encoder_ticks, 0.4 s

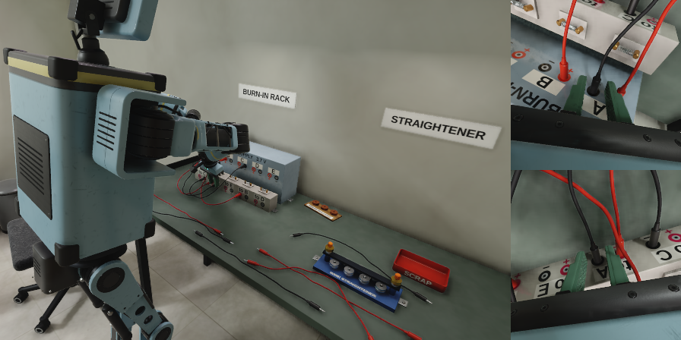R joints 86 -1 -110 67 -113 56 -99, 513 64 43, 31 11 -95, 0 99 12, 28. L joints 99 32 -112 79 -92 40 -127, 602 160 137, 37 -30 -88, 0 95 -32, 28. Torso joints 510. Base. Camera -321 -797 641, 73 55 -40, 62 -78 7
3025,2033,794,2806,761,2683,921,28,3170,2416,769,2949,1006,2499,604,28,510,0,0,2048

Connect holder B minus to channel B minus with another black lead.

3104,2073,832,2938,786,2776,1035,28,3231,2478,751,3059,944,2543,779,28,510,0,0,2048
